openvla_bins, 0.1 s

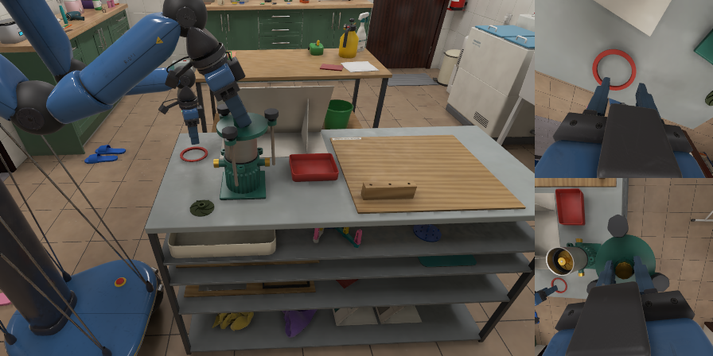R -56 -134 704, 39 68 62, 24 58 -78, 36. L -272 -151 1204, 1 81 59, 32 56 -77, 48. Base. Camera 682, -1 -80 -59

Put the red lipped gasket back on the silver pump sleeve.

128 128 128 128 128 128 0 125 130 135 127 126 126 131 128 128 128
